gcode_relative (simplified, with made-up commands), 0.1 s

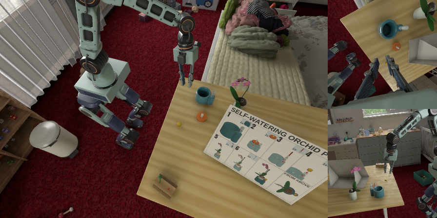R 499 69 185, 16 -23 -96, 97 -16 20, 27. Base. Camera 606 -459 852, -21 45 -87, 94 35 -5

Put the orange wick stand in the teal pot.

G91 G1 X6.7 Y-4.9 Z-4.8 A1.9 B-0.9 C-3.5 S26.7
